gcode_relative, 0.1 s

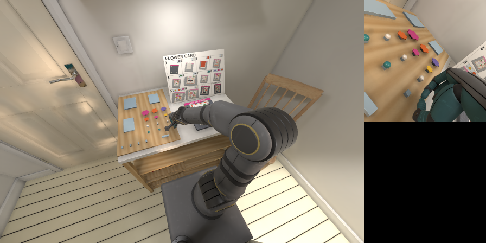R 450 49 24, 4 0 -100, 99 11 4, 2, tips 15 27 90, 16 45 92, 5 37 55. Base. Head -18 50. Camera 13 136 578, 61 -20 -77, -31 -95 0

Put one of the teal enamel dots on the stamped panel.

G91 G1 X1.2 Y-15.4 Z-0.5 A0.0 B0.0 C1.4 S0.4
